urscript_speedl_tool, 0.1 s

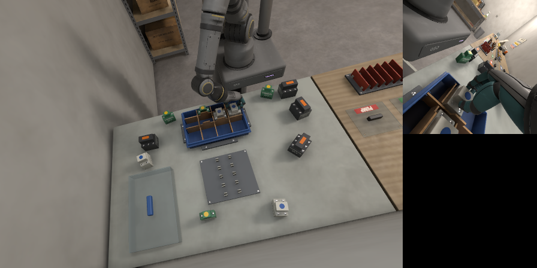R 24 690 486, 2 100 -2, 98 -1 20, 23, tips 13 21 104, 18 56 105, 3 57 106. Base. Camera 773, -15 87 46, 99 17 0

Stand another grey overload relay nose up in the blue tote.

speedl(in_tool([0.005, 0.000, 0.017, 0.00, 0.00, 0.00]), a=5)
rq_move(230)
set_thumb([0.000, 0.000, 0.000])
set_index([0.000, 0.000, 0.000])
set_middle([0.000, 0.000, 0.000])
set_base([0.000, 0.000, 0.00])
